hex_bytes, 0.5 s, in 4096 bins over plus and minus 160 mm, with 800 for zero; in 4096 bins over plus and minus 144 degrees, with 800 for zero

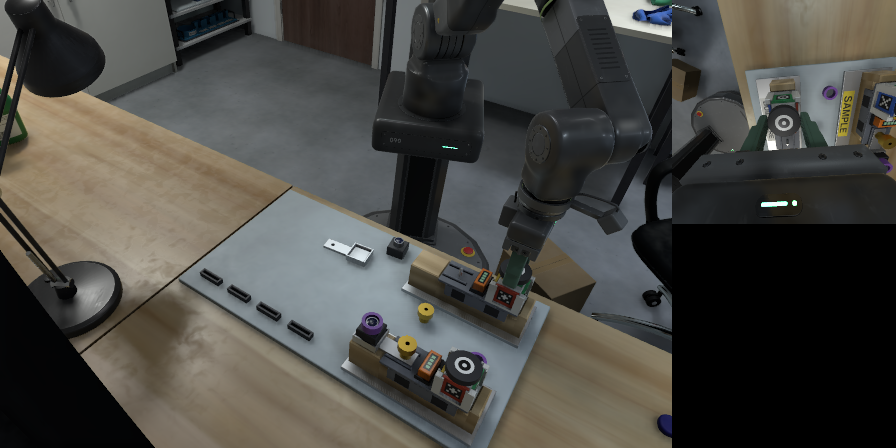R 284 537 514, 0 100 1, -56 1 -83, 46. Base. Camera 1425, 1 66 75, 100 -2 0

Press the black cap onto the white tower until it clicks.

80B7FF867800800800ABC800800800
